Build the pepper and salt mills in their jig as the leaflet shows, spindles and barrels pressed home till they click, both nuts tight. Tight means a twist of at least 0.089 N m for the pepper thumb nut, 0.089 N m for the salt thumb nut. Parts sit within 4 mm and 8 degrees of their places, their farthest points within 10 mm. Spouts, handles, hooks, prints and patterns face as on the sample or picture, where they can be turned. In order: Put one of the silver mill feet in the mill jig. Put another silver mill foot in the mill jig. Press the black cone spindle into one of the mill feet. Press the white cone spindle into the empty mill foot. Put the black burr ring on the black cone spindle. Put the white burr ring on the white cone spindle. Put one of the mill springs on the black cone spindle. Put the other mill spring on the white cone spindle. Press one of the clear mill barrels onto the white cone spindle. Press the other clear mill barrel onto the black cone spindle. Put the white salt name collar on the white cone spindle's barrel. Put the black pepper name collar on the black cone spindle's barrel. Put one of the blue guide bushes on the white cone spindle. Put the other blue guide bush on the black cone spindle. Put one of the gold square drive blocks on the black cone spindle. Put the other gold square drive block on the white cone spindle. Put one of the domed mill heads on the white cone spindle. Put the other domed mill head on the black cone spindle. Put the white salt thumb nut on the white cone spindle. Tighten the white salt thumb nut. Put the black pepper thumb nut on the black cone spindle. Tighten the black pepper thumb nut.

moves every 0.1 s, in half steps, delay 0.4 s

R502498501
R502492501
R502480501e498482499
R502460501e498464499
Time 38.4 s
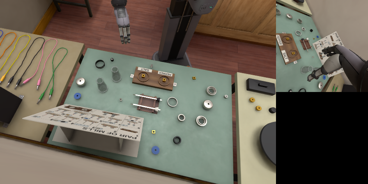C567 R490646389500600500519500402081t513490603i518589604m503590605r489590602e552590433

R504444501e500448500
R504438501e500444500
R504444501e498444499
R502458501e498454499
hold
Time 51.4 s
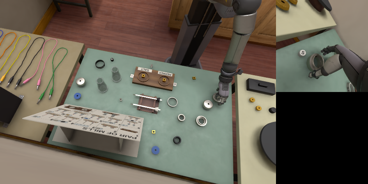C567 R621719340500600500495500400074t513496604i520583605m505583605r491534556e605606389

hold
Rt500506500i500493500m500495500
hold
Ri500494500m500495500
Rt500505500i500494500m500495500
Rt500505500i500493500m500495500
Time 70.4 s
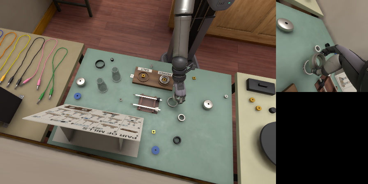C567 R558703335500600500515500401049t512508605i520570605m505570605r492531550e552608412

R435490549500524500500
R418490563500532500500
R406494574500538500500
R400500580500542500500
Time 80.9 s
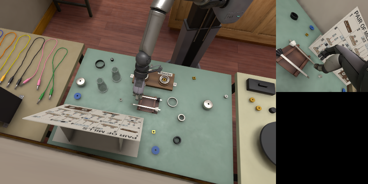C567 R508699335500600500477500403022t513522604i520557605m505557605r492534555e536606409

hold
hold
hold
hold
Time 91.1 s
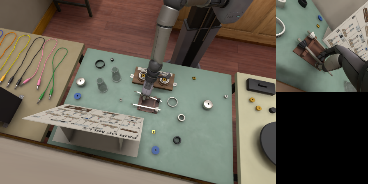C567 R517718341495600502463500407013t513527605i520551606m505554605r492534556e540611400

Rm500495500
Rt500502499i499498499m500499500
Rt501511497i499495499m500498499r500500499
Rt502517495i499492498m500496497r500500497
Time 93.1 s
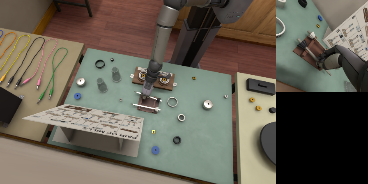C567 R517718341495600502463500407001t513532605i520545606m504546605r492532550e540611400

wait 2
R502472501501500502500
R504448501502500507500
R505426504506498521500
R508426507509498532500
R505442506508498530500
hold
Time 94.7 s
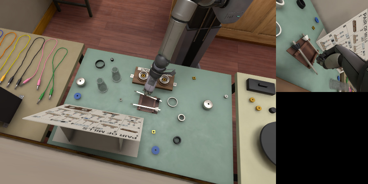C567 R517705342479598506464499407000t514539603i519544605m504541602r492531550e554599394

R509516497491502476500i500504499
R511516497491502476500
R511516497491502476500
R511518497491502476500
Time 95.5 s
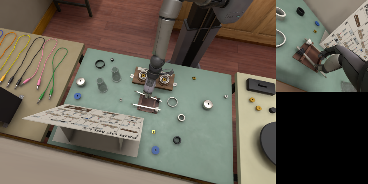C567 R520710341500600499462499407023t513522605i520557605m505557606r492534555e542604403

R506534500
R504530499
R504518501498500499500
R502508501
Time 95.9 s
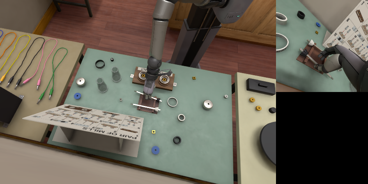C567 R522714340510599496461500408023t513522605i520557605m505557606r492534555e535610408

hold
hold
hold
Rt500506500i500496500m500494500
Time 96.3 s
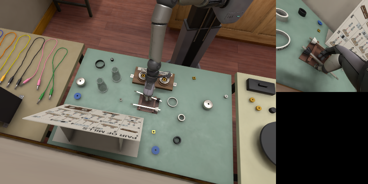C567 R522718340511599495461500408023t513522605i520557605m505557606r492534555e534615407

hold
Rt500506500i500495500m500494500
Rt500506499i500495500m500494499
Rt500505500i500495500m500494500
Rt500505500i500495500m500494500
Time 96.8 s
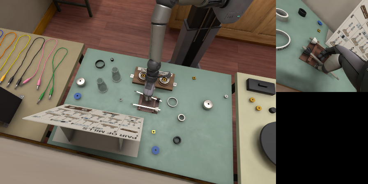C567 R522718340511599495461500408018t513524605i520555605m505554606r492534555e533615407

Rt500504500i500495500m500499500
Rt500500499i500495500m500501499
Rt500502499m500499499
Rt501508498i499497499m499494498
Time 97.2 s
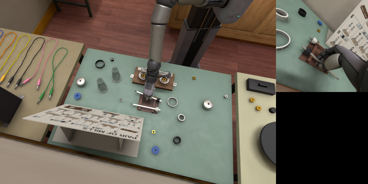C567 R522718340511599495461500408005t513530605i520549605m505547606r492534555e533615408

Rt501515495i498494497m499491497r500500498
Rt502520493i497492496m499490496
Rr500500497
Rt502518493
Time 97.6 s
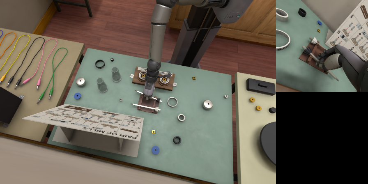C567 R522718340511599495461500408004t513530605i521546606m505547605r492534555e533615408

Rm500491495r500500498
Rr500500498
hold
Rt501518493r500500498
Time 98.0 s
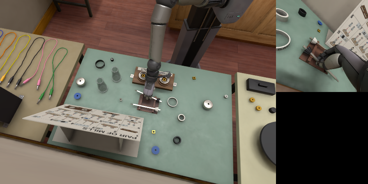C567 R522718340511599495461500408001t513532605i519546605m505545606r492534552e533615408

Rr500498500
Rm499493497
hold
Rr500499500
Rm499492496
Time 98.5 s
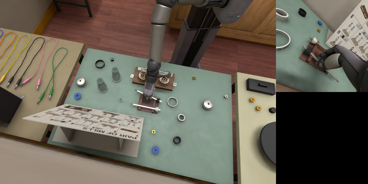C567 R522718340511599495461500408001t513532605i519546605m506545605r492534550e533615408

hold
hold
hold
hold
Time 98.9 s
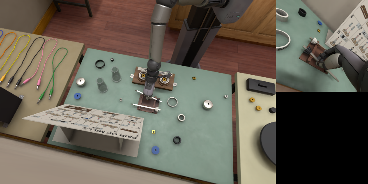C567 R522718340511599495461500408001t513532605i519546605m506545606r492531550e533615408

hold
R502494501
R502490501
R502482501
R502476501
R502472501
R502472501
R502478501
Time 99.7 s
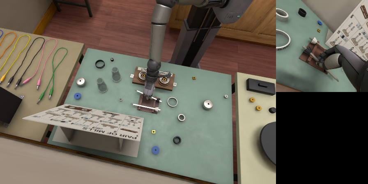C567 R522718340511599495461500408001t513532605i519546605m506545606r492531550e533615408

hold
hold
hold
hold
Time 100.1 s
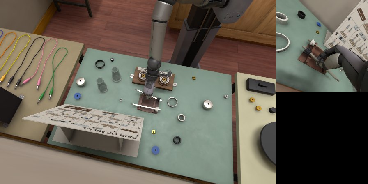C567 R522714340511599495461500408001t513532605i519546605m506545606r492531550e534612408

R504474499501500502500
R504450501503498505500
R507434504505498518500
R508436509508498528500
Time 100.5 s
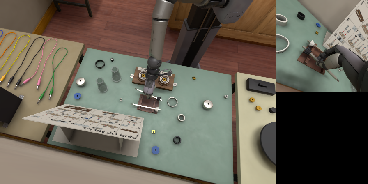C567 R522713340511599495461500408001t513532605i519546605m506545606r492531550e535611408

R508454507509498526500
R505474504
hold
hold
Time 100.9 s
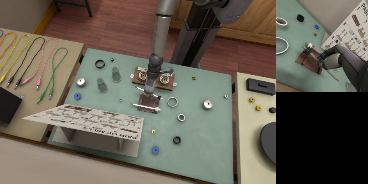C567 R523706340506600497462499408001t513532605i519546605m506545606r492531550e538605408

R501496502499500502500
hold
hold
R502498501
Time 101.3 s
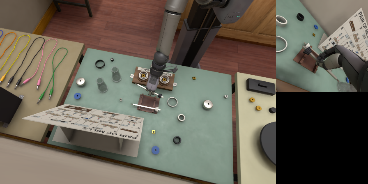C567 R523702341497600500462499407001t513532605i519546605m506545606r492531550e546598403

hold
Re486506510
Re481508515
Re477510520
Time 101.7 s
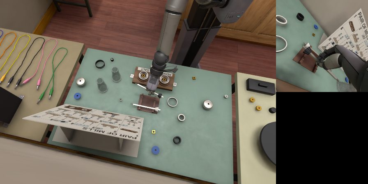C567 R523702341496600500462499407001t513532605i519546605m506545606r492531550e547597403

Re477510520
Re477512522
R502494501501500502500e479508521
R506482508504498514500e507488504
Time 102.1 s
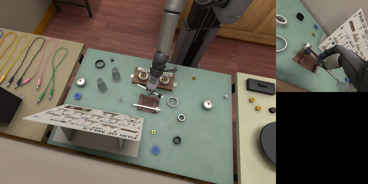C567 R523702341496600500462499407001t513532605i519546605m506545606r492531550e545598404

R512470514510496528500e540464487
R517462520513496540500e565450472
R522460523515496546500
R523464526515496548500
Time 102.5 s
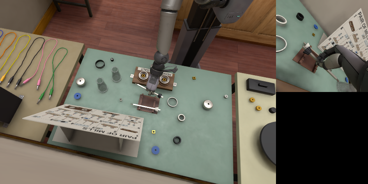C567 R523702341496600500462499407001t513532605i519546605m506545606r492531550e542599407

R525468528515496548500
R527472529515496548500
R529476530515494546500
R531480528517494547500
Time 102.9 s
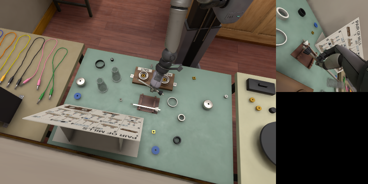C567 R524696344475597506465497406001t513532605i519546605m506545606r492531550e549593405

R533484529517494547500
R533486529515496548500
R534490531515496548500
R534492531515496548500e589526456
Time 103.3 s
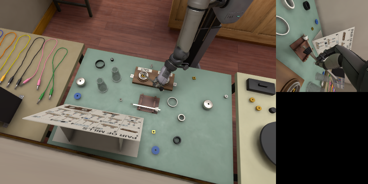C567 R528692348451586513468496405001t513532605i519546605m506545606r492531550e563588398

R536496532515496548500
R536498532515496546500
R538500533515496546500
R540504535517496547500
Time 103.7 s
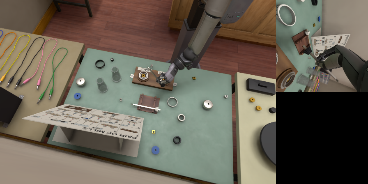C567 R532689353430569518472496404001t513532605i519546605m506545606r492531550e579588391

R541506536515496548500
R541508538515496546500e561564471
R541508538514496544500e550562473
R536508534512496535500
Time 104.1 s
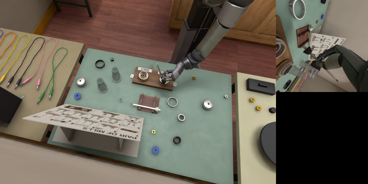C567 R537689358414547521475497403001t513532605i519546605m506545606r492531550e593594384

R529506528509498526500
R518502518505498516500
R510500509
hold
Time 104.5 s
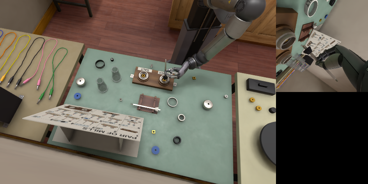C567 R543689364405522522478499403001t513532605i519546605m506545606r492531550e604604379

hold
hold
R504502501503498503500
R504506501509494505500
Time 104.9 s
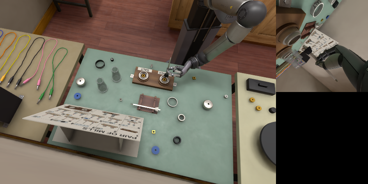C567 R545690366403512521479500402001t513532605i519546605m506545606r492531550e608609377

R504512501511494505500
R502516501509494505500
R501522502
R501524502
R501526502
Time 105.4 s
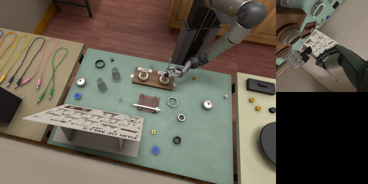C567 R546690366403511520480502402001t513532605i519546605m506545606r492531550e609610377

R502526501
R502528501
R501528502
R501526502
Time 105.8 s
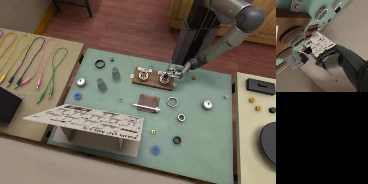C567 R546693366402508518482505402001t513532605i519546605m506545606r492531550e609614376

R501522502
R502514501
hold
hold
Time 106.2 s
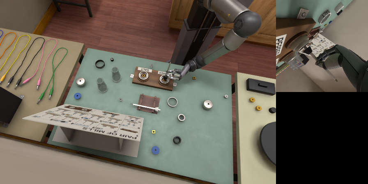C567 R546698366402508518482505402001t513532605i519546605m506545606r492531550e609619374

hold
hold
R502500501t501516494i499493497m498491496r500503504
R502504501t504531484i498485493m497484491r500503502
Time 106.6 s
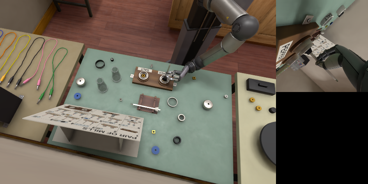C567 R546701366402508518482505402001t513532605i519546605m506545606r492531550e609622374

R502510501t507541472i496479488m497478485r500502500
R501512502i494480489r500500498
R501514502m497480487r500500498
R501512502m498480486r500500498
R502514501r500500498
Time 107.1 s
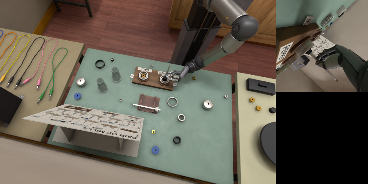C567 R546702366402508518482505402000t514532605i524545605m506545606r492534553e609622374

R502518501
R502520501m498479486r500501498
R502522501
R502524501
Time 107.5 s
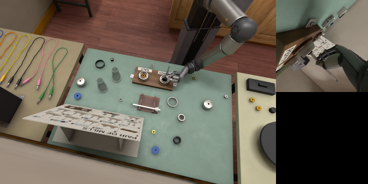C567 R546703366402507518482505402000t512533604i520546605m505545606r492534550e609624373

R502526501
R502526501t511540473r499501499
R502526501
hold
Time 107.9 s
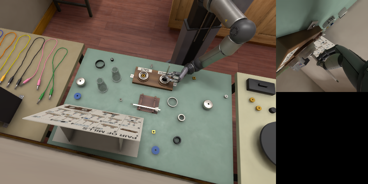C567 R546705366402507518482504402000t508533604i519546605m505545606r492535548e609626373

R502512501
R502504501
R502500501
hold
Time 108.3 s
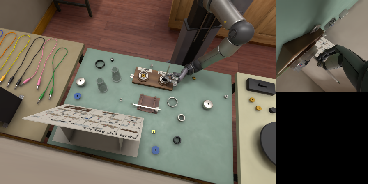C567 R546707366402507518482504402000t506533604i519546605m505545606r491535547e608629372

hold
hold
R504498501
R504494501
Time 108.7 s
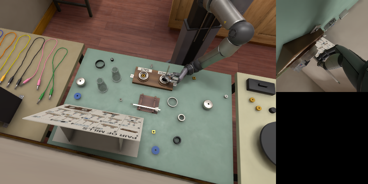C567 R546707366402507518482504402000t507533604i519546605m505545606r491536547e608629372

hold
hold
hold
Rt507532483i497484493m498483490
Rt502512496i499495498m499494497
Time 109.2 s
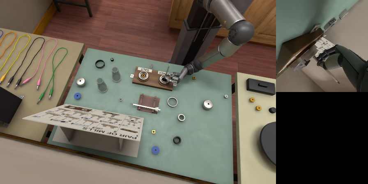C567 R546707366402508518482505402000t508533604i519546605m506545606r491536547e608628373

Rt500499500i501501500m500501500
Rt500498500i502502500m500502500
Rt500497500i501503500m500503500
Rt500497499i500504499m500503499
